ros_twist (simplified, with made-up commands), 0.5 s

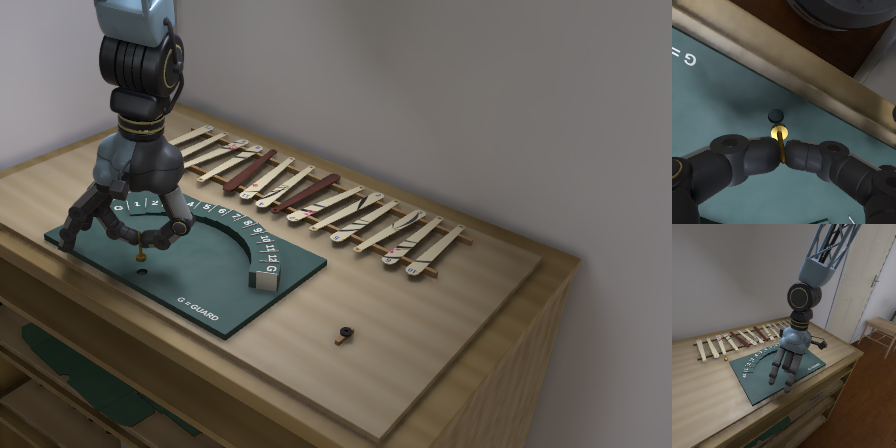R 522 -34 849, -4 6 -100, -50 86 8, 0, tips 0 -14 158, 30 94 176, 0 9 160, -30 94 176. Camera -65 -796 1472, 69 49 -52, 62 -78 7

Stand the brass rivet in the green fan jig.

twist: {linear: {x: 0.011, y: 0.000, z: -0.011}, angular: {x: -0.10, y: 0.26, z: 0.00}}
gripper: {position: 0.000}
thumb: {thumb_x: 0.000, thumb_y: 0.000, thumb_z: 0.000}
index: {index_x: 0.000, index_y: 0.000, index_z: 0.000}
middle: {middle_x: 0.000, middle_y: 0.000, middle_z: 0.000}
ring: {ring_x: 0.000, ring_y: 0.000, ring_z: 0.000}
